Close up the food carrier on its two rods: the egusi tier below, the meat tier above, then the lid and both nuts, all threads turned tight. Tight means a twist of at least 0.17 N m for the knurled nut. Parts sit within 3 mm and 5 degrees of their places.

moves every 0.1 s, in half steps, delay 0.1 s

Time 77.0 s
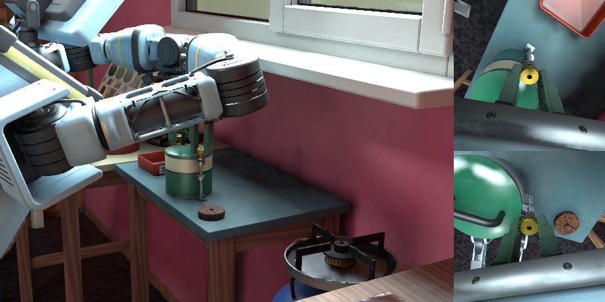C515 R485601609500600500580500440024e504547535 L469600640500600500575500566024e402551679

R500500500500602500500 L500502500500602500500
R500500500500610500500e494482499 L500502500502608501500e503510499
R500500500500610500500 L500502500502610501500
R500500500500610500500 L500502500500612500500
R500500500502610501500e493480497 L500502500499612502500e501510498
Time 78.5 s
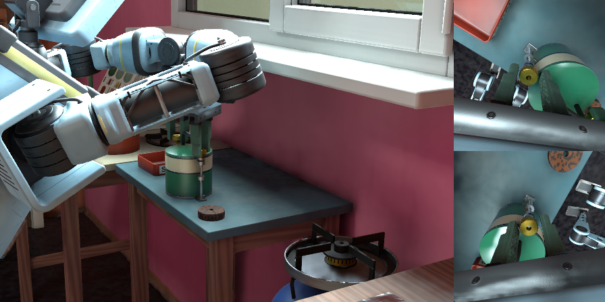C515 R485601609500600500467500406031e502541534 L469600640500600500585500448031e404556680

R500502500500390500500 L500500500500390500500
R500500500501390498500 L500500500500390500500e498486499
R500500500501390498500 L500500500500390500500
R500500500500390500500 L500500500500390500500e496486498
R502500501500400500488 L500500500500398500488
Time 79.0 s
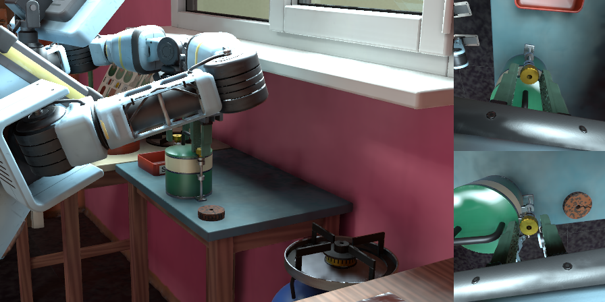C515 R485601609500600500565500424031e503546534 L469600640500600500588500547031e403552679

R500500500501438498500 L500500500500438500500
R500500500500488500500 L500500500500490500500
R500500500500544500500 L500500500500544500500
R500502500500586500500e494480499 L500500500500584500500e502508505
R500502500499604502500 L500502500500604500500
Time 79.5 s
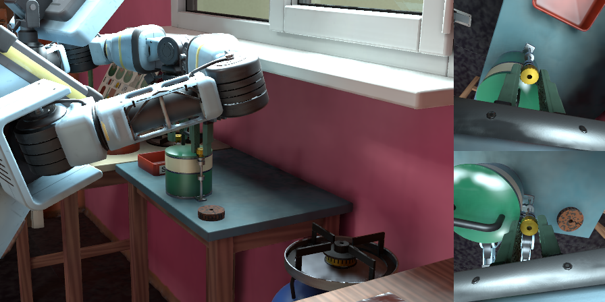C515 R485601610500600500568500426023e503546534 L469600640500600500586500551024e403552679

R500500500499608502500 L500502500500608500500e501512503
R500502500500610500500 L500502500499610502500
R500502500500610500500 L500502500499610502500e502510501
R500502500499610502500 L500502500500610500500
R500502500500610500500 L502502501500610500500e502510501
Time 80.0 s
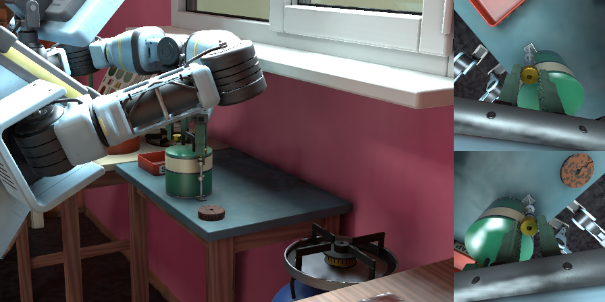C515 R485601610500600500482500402023e502543534 L469600640500600500592500462024e403555680

R500502500502612501500 L502502501500612500500
R500500500502604501510e492478499 L502502501500604500510
R500500500500562500507 L502502501500562500507
R500500500500510500500 L500502500500510500500
R500500500500456500500 L500500500500456500500
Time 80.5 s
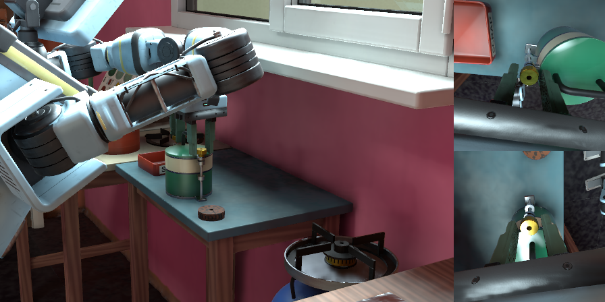C515 R485601610501600500417500444030e500538534 L469600640500600500538500407031e404557680

R500500500500416500500 L500498500500416500500e498488499
R500500500500396500500 L501498498500396500500
R500500500500392500500e507516499 L500500500500392500500e499486502
R500500500500390500500 L500502500500390500500
R500500500500388500500 L500500500500388500500
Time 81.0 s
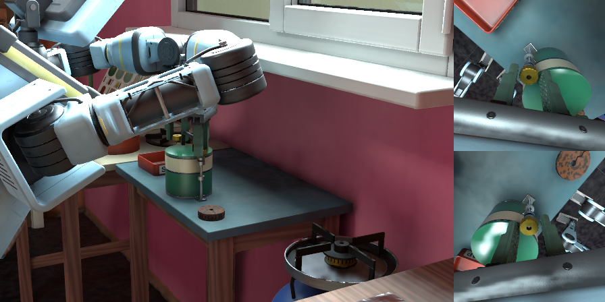C515 R485601610500600500487500401030e502542534 L469600640500600500594500466031e403555680

R500500500501390498500 L500498500500390500500e498486499
R500500500501390498500e503512503 L500498500500390500500
R500500500498390499500 L500500500500390500500
R500500500500396500500 L500500500500396500500
R500502500500436500500 L500502500500436500500
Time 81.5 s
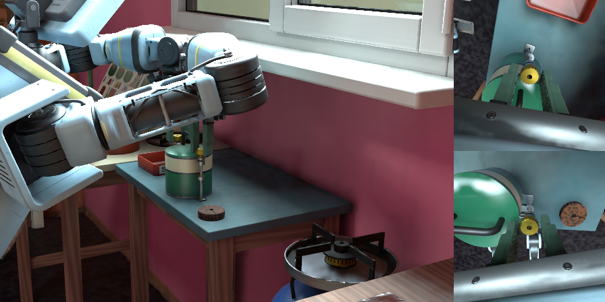C515 R485601610500600500584500446030e504548535 L469600640500600500571500571031e403552679

R501500498500478500500 L500500500500478500500e498492499
hold
hold
hold
hold
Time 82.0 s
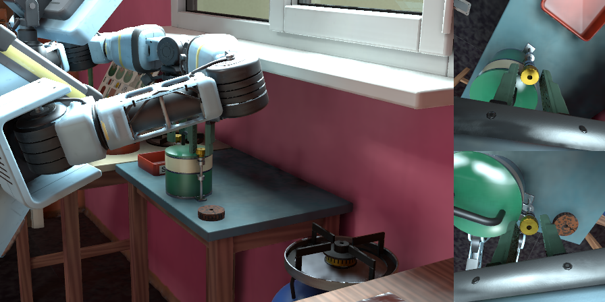C515 R485601609500600500589500454030e504548535 L469600640500600500563500577031e402551679

R500500500500504500489 L500500500500504500488
R499500502500512500500 L500500500500512500500
R502500501500548500500 L500500500500546500500
R500500500500584500500 L500500500500584500500
R500500500500602500495e495482498 L500500500500604500500e504508502
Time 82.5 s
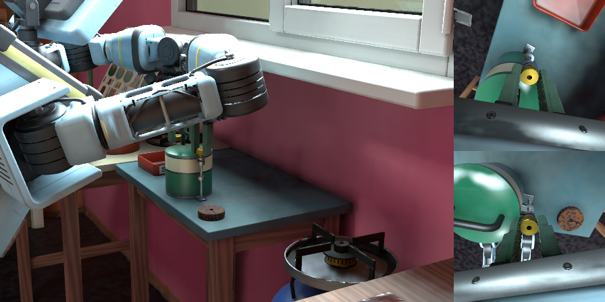C515 R485601609500600500575500434023e504548535 L469600640500600500580500559023e403552679

R500500500500610500500 L500500500500610500500
R500500500500610500500 L500500500500610500500
R502500501500612500500e492478499 L500500500500612500500e502508496
R500500500500610500500 L500500500500610500500
R500500500500610500500 L500500500500610500500
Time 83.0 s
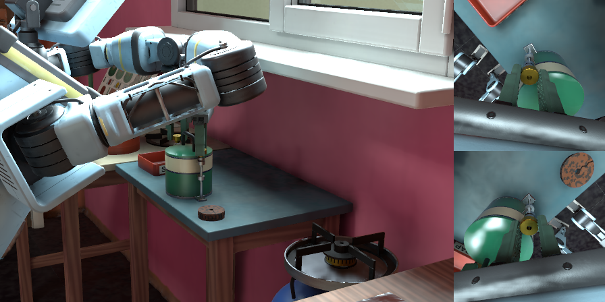C515 R485601610500600500481500402023e502543534 L469600640500600500592500461023e403555680

R500500500502610501500 L500500500500610500500e502510501
R500500500502602501510 L501500498500602500510
R501500498500562500507 L501500498500562500507
R501500498500510500500 L500502500502510501500
R500500500500456500500e502502501 L501500503502456501500e500490500
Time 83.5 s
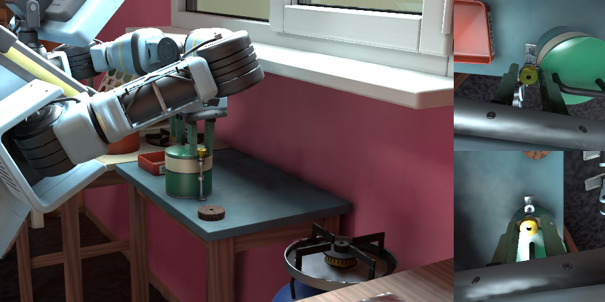C515 R485601609500600500417500444030e501539534 L469600640500600500538500407030e404558680

R500500500500416500500 L500500500500416500500
R500500500500396500500 L500500500500396500500
R500500500500390500500 L500502500500390500500e498488499
R502500501501390498500e505518502 L500500500500390500500
R500500500501390498500 L500498500500390500500
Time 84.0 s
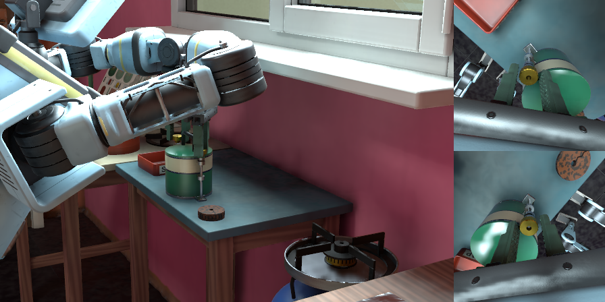C515 R485601610500600500487500401030e502543534 L469601640500600500594500466030e403555680

R500498500501390498500 L500498500501390498500
R500502500500390500500e504514500 L500502500500390500500e500486500
R500500500498390499500 L500500500500390500500
R500500500499398497489 L500498500500398500489
R500500500500438500500 L500500500500438500500
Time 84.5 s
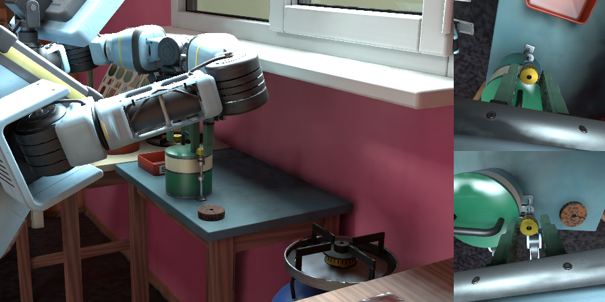C515 R485601610500600500579500438030e503547535 L469600640500600500577500564030e403552679

R500500500500490500500 L500500500500488500500
R500500500500544500500 L500500500500544500500e500500500
R500500500502584501500 L500500500500586500495
R500500500502604501495e495482498 L500500500500604500500
R500500500499610502500 L500500500500610500500e504510500
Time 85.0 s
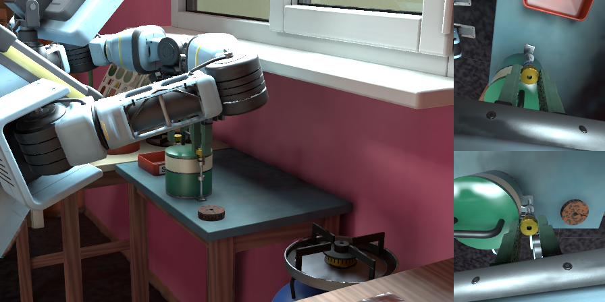C515 R485601610500600500552500415024e503546534 L469600640500600500594500533024e403553679

R500500500499612502500 L500500500500612500500
R500500500500610500500 L500500500500608500500
R500500500500610500500 L500500500499610502500e499508502
R500500500500610500500 L500502500499610502500
R500500500502612501500e491478500 L502502501500612500500
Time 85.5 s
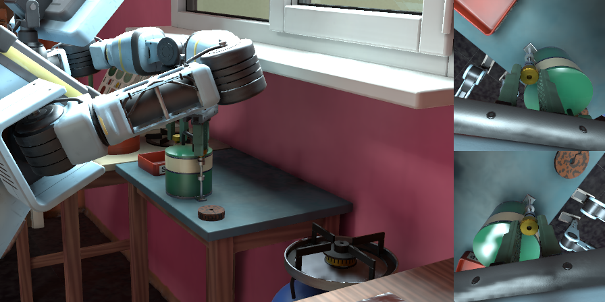C515 R485601610500600500461500408024e502542534 L469600640500600500582500443024e403555680

R500500500502602501510 L502502501500602500510
R500500500500560500507 L503502499500562500507
R500500500500510500500 L501500498500512500500
R500500500500458500500 L500498500500456500500e498488499
R501500498500416500500 L500500500500414500500
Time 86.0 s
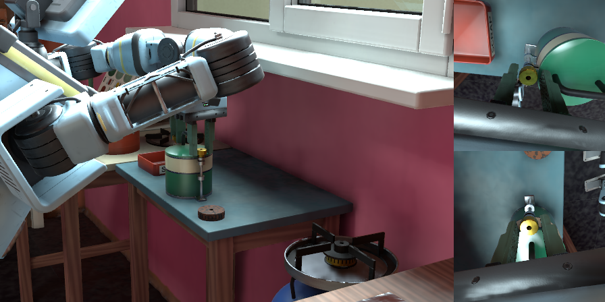C515 R485601610500600500421500439031e501539534 L469600640500600500543500410031e404558680

R500500500500396500500e507518499 L500500500500396500500
R500502500500390500500 L500500500500392500500
R500500500501390498500 L499500502500390500500e498488499
R500500500501390498500 L500500500500390500500
R500500500500390500500e504512502 L500500500500390500500e496484498
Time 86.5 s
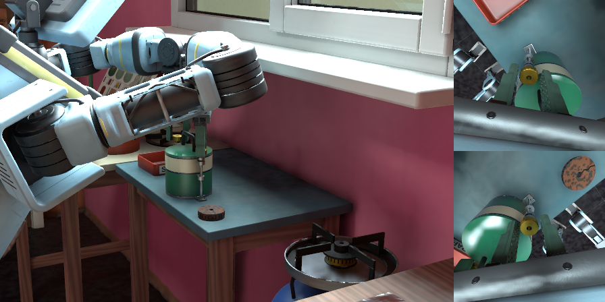C515 R485601610500600500507500400031e503544534 L469600640500600500599500486031e403555680

R500500500500390500500 L500500500500388500500
R500500500501390498500 L500500500500390500500
R500500500499398497488 L500500500500398500488e500484496
R502500501498438499500 L500500500500438500500
R500500500500488500500 L500498500500488500500
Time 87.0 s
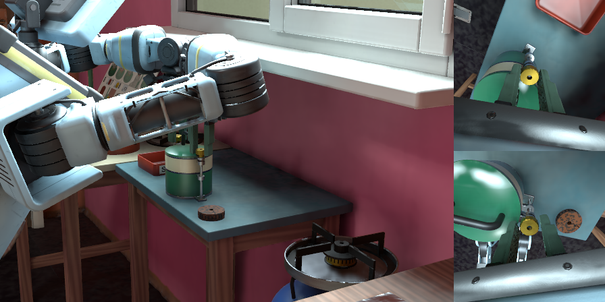C515 R485601610500600500586499450024e504548535 L469600640500600500567500574024e403551679

R500502500502544501500 L500498500500544500500
R500502500502584501500e496486500 L500498500500584500500
R500502500499604502500 L500498500500604500500
R500500500499610502500 L500498500500610500500e502508501
R500500500500610500500 L500498500500610500500
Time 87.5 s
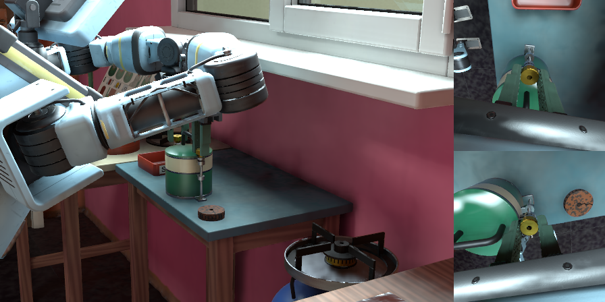C515 R485601610500600500543500410023e503546535 L469600640500600500597500523023e403553679

R500502500500612500500 L500498500500612500500
R500502500500610500500e492480499 L500498500500610500500e502510496
R500502500502604501500 L500500500500606500500
R500502500502578501500 L500500500500578500500
R500500500500554500500 L500500500500552500500
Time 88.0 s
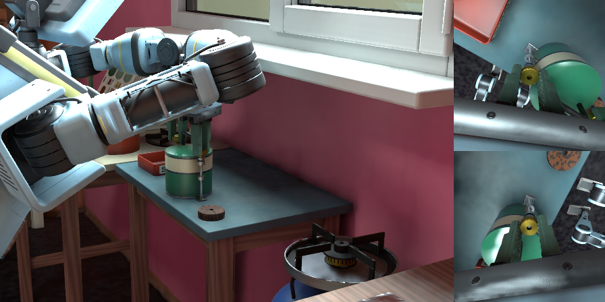C515 R485601610500600500447500415023e502541534 L469601640500600500572500430023e403556680

R500500500500540500500 L503500499500540500500
R500500500500536500500 L503500499500538500500e501496498
R500500500500536500500 L503500499500536500500
R500500500500532500510 L501500498500532500510
R500500500500518500507 L501498498500518500507
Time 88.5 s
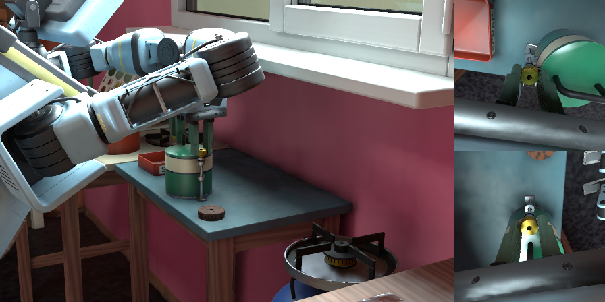C515 R485601610500600500419500441023e501540534 L469601640500600500541500409023e403557680

R500500500500494500500 L501498498500494500500
R500500500500454500500e501502498 L500500500500454500500
R500500500500416500500 L499502502500416500500
R500500500500396500500 L499500502500396500500e498488499
R500500500500392500500 L500500500500392500500
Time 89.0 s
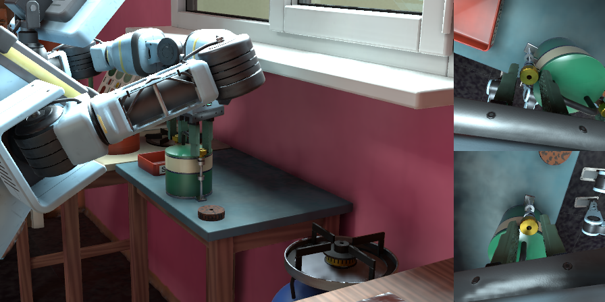C515 R485601610500600500457500410030e502542534 L469600640500600500579500439030e403556680

R500500500500390500500 L501500498500390500500e499484497
R500502500500388500500 L500502500500388500500
R501500498501390498500e504512502 L502498501500390500500
R500498500501390498500 L500500500500390500500
R500500500501390498500 L500500500500388500500
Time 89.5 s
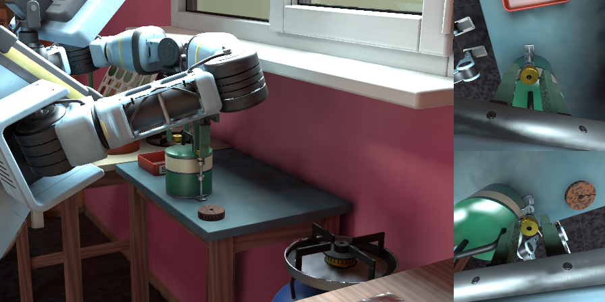C515 R485601610500600500548500412030e503546534 L469600640500600500596500528030e403553680

R500502500500398500500 L500500500500398500500e499490497
R500500500500434500500 L500500500500436500500
L500500500500478500500
hold
hold
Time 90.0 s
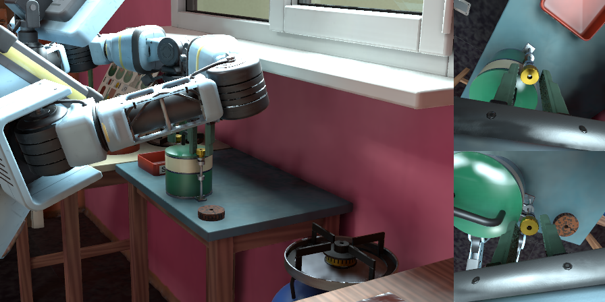C515 R485601610500600500589500454030e504549535 L469600640500600500563500577030e403552679

R500500500500502500489 L498500499500504500489
R500500500500512500500 L498500499500512500500
R500500500500548500500 L500500500500546500500
R500500500500584500500e496484500 L500500500500584500500e503506503
R500500500500602500495 L500500500500604500500
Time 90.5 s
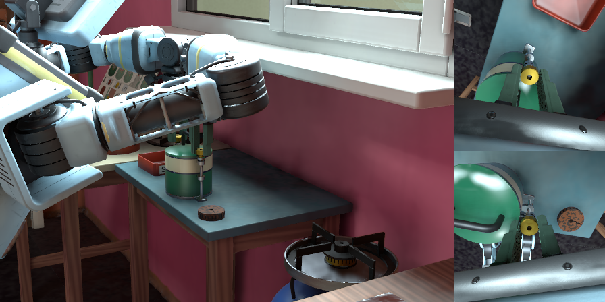C515 R485601610500600500574500433023e504549535 L469600640500600500581500559024e403552679

R500500500499608502500 L500500500500608500495
R500500500499612502500e494480499 L500500500499612502500e504510500
R500500500500612500500 L500500500499612502500
R500500500500610500500 L500500500500610500500e502510501
R500500500500610500500 L501500498500610500500
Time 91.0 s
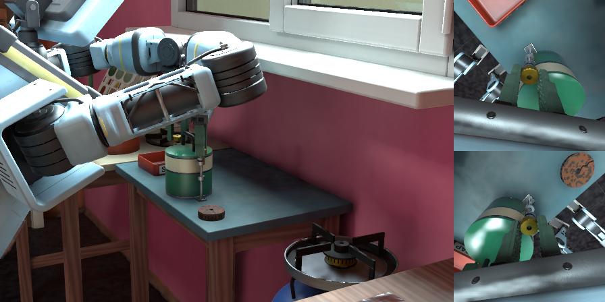C515 R485602610500600500471500404023e502543534 L469600640500600500588500452024e403556680

R500500500500610500500e492478499 L501500498500610500500e502506501
R500500500500602500510 L501500498500602500510
R500500500500562500507 L501500498500562500507
R501500498502512501500 L501500498500512500500
R501500498500456500500 L500500500500456500500
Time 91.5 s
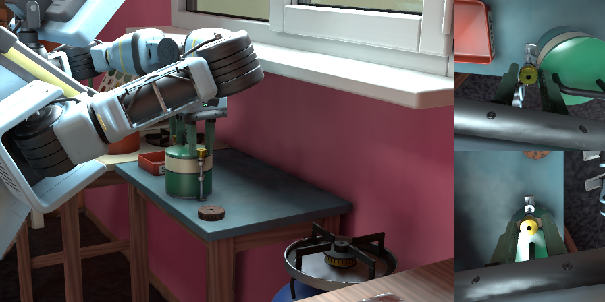C515 R485602610500600500418500443030e501539534 L469600640500600500539500408031e404558680

R500500500500414500500 L499500502500414500500e495490502
R499500502500396500500 L501500503500396500500
R500500500500392500500e506514501 L500500500500392500500e499486502
R500502500500390500500 L501502498500390500500
R502500501501390498500 L500500500500390500500
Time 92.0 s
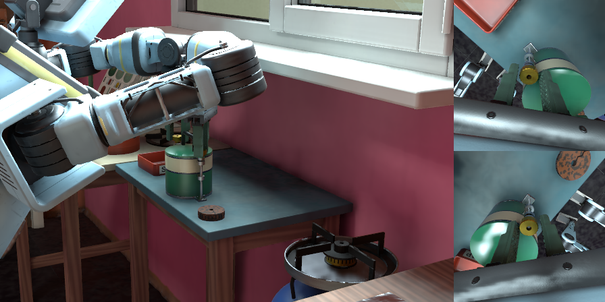C515 R485602610500600500486500401030e502543534 L469600640500600500594500466031e403556680

R500500500501388498500 L500500500500388500500e498488499
R500500500501390498500e503512503 L500500500502390501500
R501500498498390499500 L500498500502390501500
R500500500500398500489 L500498500501396498489
R500500500500438500500 L500502500500438500500
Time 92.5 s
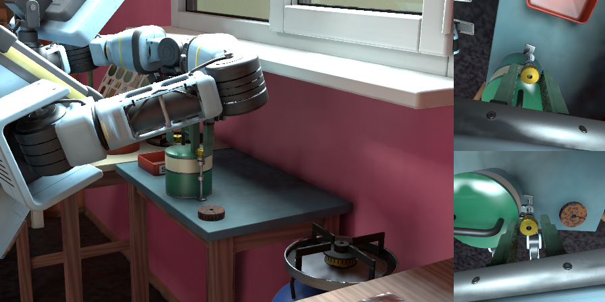C515 R485601610500600500578500438029e504547535 L469600640500600500577500564031e403552679

R500500500500488500500 L500500500500490500500
R500500500500544500500 L500500500500544500500e501502503
R500500500500586500495 L500500500500584500500
R500500500500604500500e495480498 L500500500500604500495e501508503
R500500500500608500500 L500500500499608502500
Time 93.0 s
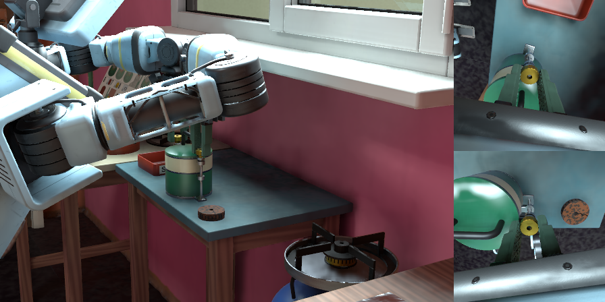C515 R485602610500600500551500414024e503547535 L469600640500600500595500533024e403553679

R500500500500610500500 L500500500499610502500e502510501
R500500500500610500500 L500500500500610500500
R500500500502610501500e493480497 L500500500500610500500e501508498
R500500500502610501500 L502500501500610500500
R500500500500610500500 L502500501500610500500
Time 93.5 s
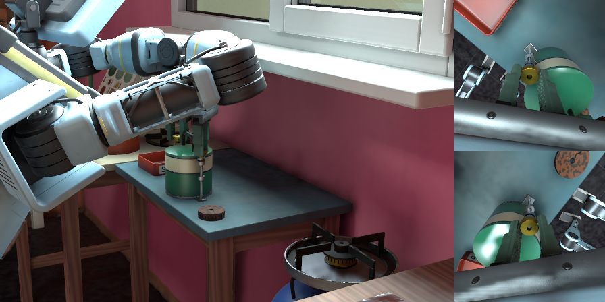C515 R485602610500600500461500408024e502543534 L469600640500600500582500443024e403556680

R500500500499602502510 L503500499499604502510e500506500
R500500500502562501507 L503500499500562500507
R500500500500510500500 L500502500500510500500
R501500498500456500500 L500502500500456500500
R500500500500416500500e504512500 L500500500500416500500
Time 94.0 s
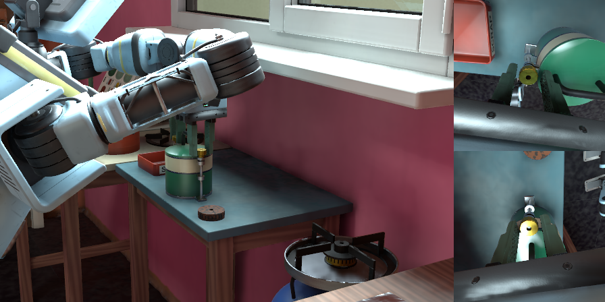C515 R485602610500600500421500439031e501540534 L469601640500600500544500410034e404557680

R500500500500398500500 L500500500500398500500
R500500500500392500500 L500500500500392500500e496486500
R500500500501388498500 L500500500500388500500
R500500500501388498500 L500498500500388500500
R500502500498390499500 L500500500500390500500e498488499
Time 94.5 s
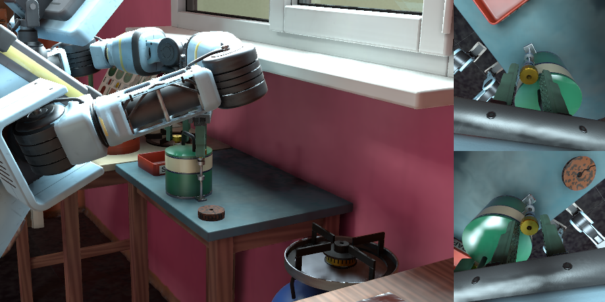C515 R485602610500600500508500400031e503544534 L469601640500600500599500486031e403555680

R502500501498390499500e503512503 L500500500500390500500
R500500500501390498500 L500500500500390500500
R500498500501396498488 L500498500500396500488
R500500500500438500500 L500500500500438500500
R500500500500490500500 L500500500500490500500
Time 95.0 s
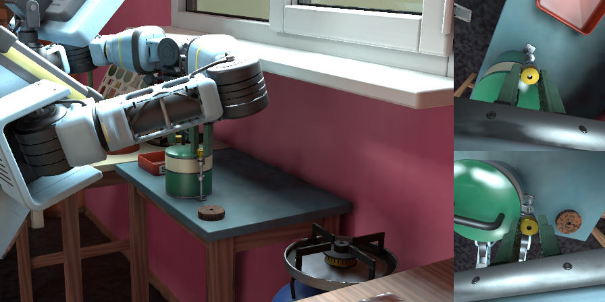C515 R485602610500600500587500450024e504549535 L469601640500600500567500574024e403553679

R500500500500544500500e497488497 L500500500500544500500e502496501
R500500500500586500500 L500500500500584500500
R500500500500604500500 L500500500500604500500
R500500500499608502500e495484496 L500500500500610500500e501512498
R500500500501610503500 L500500500500612500500
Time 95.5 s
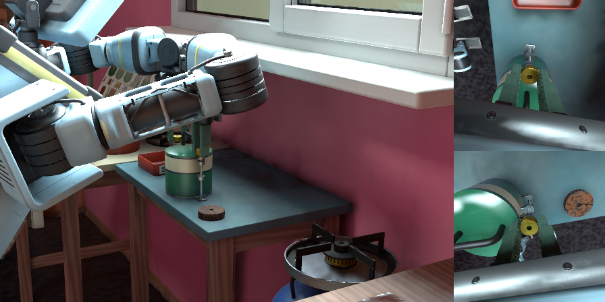C515 R485602610500600500542500409024e503547535 L469601640500600500597500523023e403554680

R500500500500610500500 L500500500500610500500
R500502500500612500500e492480499 L502500501500610500500e502508496
R500502500500610500500 L502500501500610500500
R500500500500610500500 L502500501500612500500
R500500500500602500510 L502500501500602500510e503506499
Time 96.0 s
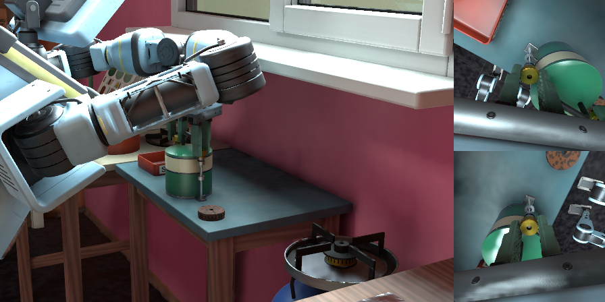C515 R485602610500600500435500424024e501541535 L469601640500600500560500420023e404558680

R501500498500562500507 L503500499500560500507
R501500498502510501500 L501502498500510500500
R500502500500456500500 L500502500500456500500
R500500500500416500500 L500500500500416500500e497494501
R500500500500398500500e504512500 L500500500500398500500
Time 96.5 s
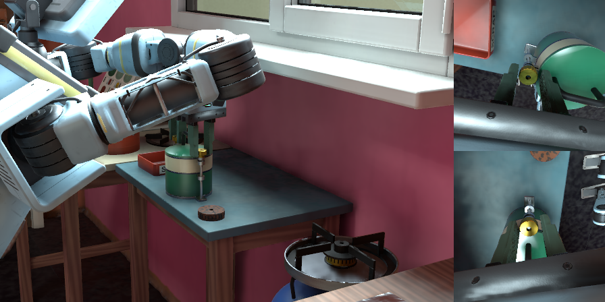C515 R485602610500600500432500426031e501540534 L469601640500600500558500418030e404558680

R500500500500392500500 L500500500500392500500
R500500500501388498500 L500498500500388500500e496486500
R502500501501390498500 L499500502500390500500
R500500500498390499500 L500500500500390500500
R500500500498390499500 L500500500500390500500e498490499
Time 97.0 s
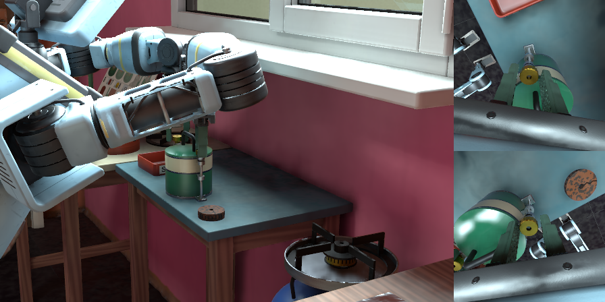C515 R485602610500600500537500407031e503546535 L469601640500600500599500517030e403555680

R500500500500388500500e503512503 L500500500500388500500
R500500500500396500500 L500500500500396500500
R500500500500436500500 L500500500500436500500
hold
hold
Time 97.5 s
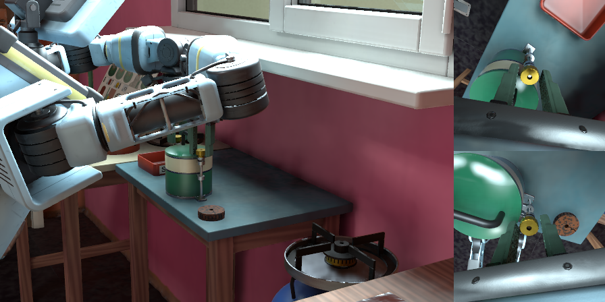C515 R485602610500600499589500454031e504549535 L469601640500600500564500577030e403553680

L500500500500500500500
hold
R500500500500500500488 L500500500500500500489
R500500500501502498500 L500500500500504500500
R500500500501512498500 L500500500500512500500
R500500500500548500500 L500500500500548500500e503500499
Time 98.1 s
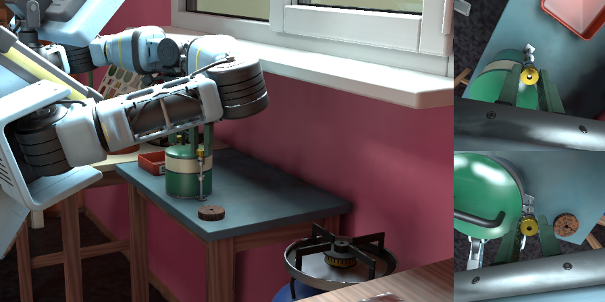C515 R485602610500600500588500452024e504549535 L469601640500600500565500576024e403553680

R500500500500584500500 L500500500500584500495
R500500500502604501500 L500500500500604500500e502508501
R500500500502608501500 L500500500500608500500
R500500500501610503500e493476497 L500500500500610500500
R500500500501610503500 L500500500500610500500
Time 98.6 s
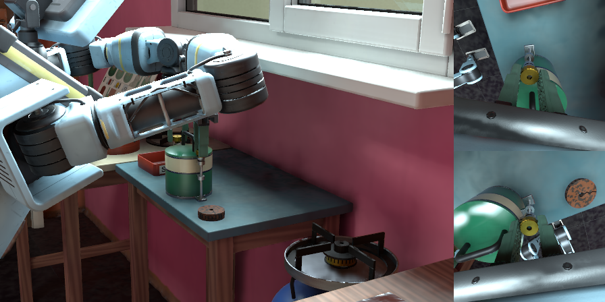C515 R485602610501600500523500403024e503546535 L469601640500600500600500502024e403554680

R500500500500610500500 L500500500500610500500e505506498
R500500500500612500500 L501500498500612500500
R500500500502610501500 L501500498500610500500
R500500500502602501510 L503500499500602500510e503508499
R500500500500560500507 L503500499500562500507
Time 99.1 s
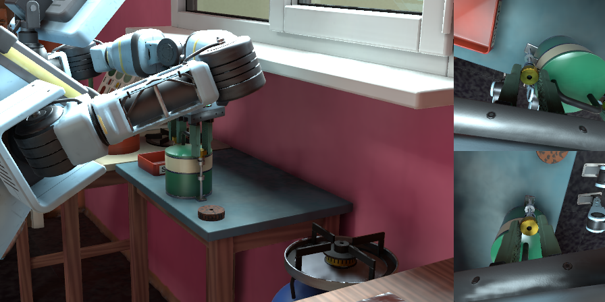C515 R485602610500600500428500431024e501541534 L469601640500600500553500415024e404558680

R500500500500510500500 L501500498502512501500
R500500500500456500500 L500500500500456500500
R501500498500416500500e505512498 L500500500500416500500e498490499
R500500500500396500500 L500500500500396500500
R500500500500390500500 L500500500500390500500e498488499
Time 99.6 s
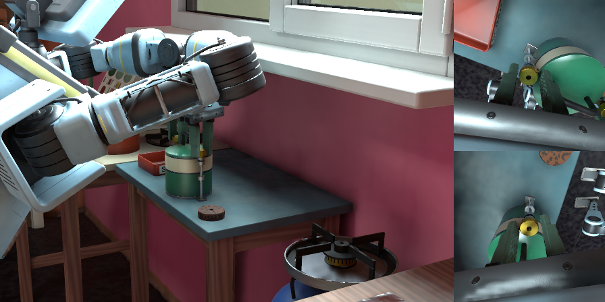C515 R485602610500600500457500410031e502542534 L469601640500600500579500439031e404556680

R500502500500390500500 L500500500500390500500
R500500500501390498500e504512502 L499500502500388500500
R500498500501390498500 L500498500500390500500
R500498500499388497500 L500500500500388500500e499484497
R500502500498390499500 L500502500500388500500
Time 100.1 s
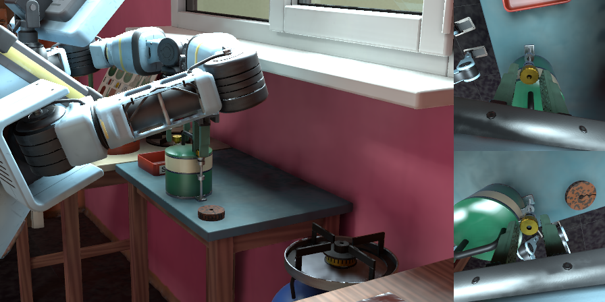C515 R485602610500600500547500412031e503546534 L469601640500600500596500527031e403555680

R500502500500398500488 L500500500500398500488
R500500500500438500500 L500500500500440500500
R500498500500488500500 L500500500500488500500
R500498500500544500500e497488497 L500500500500544500500e502496501
R500498500500586500500 L500500500500586500500
